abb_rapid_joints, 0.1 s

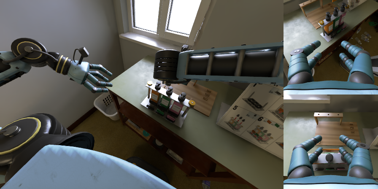R joints 124 3 -107 101 -109 84 19, 509 42 249, 77 -13 -63, -17 -99 1, 42, tips 18 -29 131, 19 29 131, -19 29 131, -19 -29 131. L joints 83 129 -70 139 -41 59 -138, 329 302 251, 48 -60 -64, -78 -62 1, 49, tips 18 33 131, 19 -32 131, -19 -33 131, -19 33 131. Torso joints 598. Base. Camera 121 36 533, 57 28 -77, 44 -90 0
T_ROB_R: MoveAbsJ [123.8,2.7,-107.1,101.0,-108.7,83.8,19.0], vmax, fine, tool0;
T_ROB_R: g_MoveTo 41.7;
T_ROB_R: Set_thumb [18.5,-29.0,130.9];
T_ROB_R: Set_index [18.6,28.9,131.0];
T_ROB_R: Set_middle [-18.6,29.3,131.4];
T_ROB_R: Set_ring [-18.6,-29.4,131.2];
T_ROB_L: MoveAbsJ [82.9,128.9,-69.9,138.9,-40.8,59.0,-138.0], vmax, fine, tool0;
T_ROB_L: g_MoveTo 49.5;
T_ROB_L: Set_thumb [18.3,33.3,130.7];
T_ROB_L: Set_index [18.6,-32.4,130.8];
T_ROB_L: Set_middle [-18.6,-33.0,131.0];
T_ROB_L: Set_ring [-18.6,32.8,130.7];
Set_torso [597.6];
Set_base [0.0,0.0,0.0];

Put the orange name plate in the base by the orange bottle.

T_ROB_R: MoveAbsJ [123.6,-5.9,-103.7,99.4,-105.9,88.1,24.2], vmax, fine, tool0;
T_ROB_R: g_MoveTo 41.3;
T_ROB_R: Set_thumb [18.5,-29.3,131.0];
T_ROB_R: Set_index [18.6,28.2,131.1];
T_ROB_R: Set_middle [-18.6,25.0,130.3];
T_ROB_R: Set_ring [-18.6,-24.4,130.2];
T_ROB_L: g_MoveTo 50.2;
T_ROB_L: Set_thumb [18.2,32.9,130.1];
T_ROB_L: Set_index [18.6,-33.6,130.1];
T_ROB_L: Set_middle [-18.6,-33.6,131.1];
T_ROB_L: Set_ring [-18.6,33.0,130.6];
Set_base [0.1,0.0,0.0];
